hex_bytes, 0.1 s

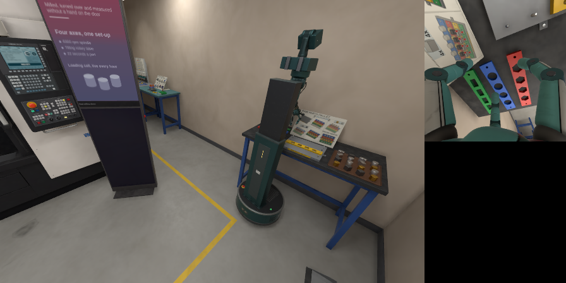R 896 620 1547, 0 100 0, -100 0 7, 93, tips 0 -54 153, 47 27 153, -48 27 152. Base. Camera 775, 2 50 87, 100 -4 0

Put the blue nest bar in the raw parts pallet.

80080080080080080060980080080080080080080080080080180088F
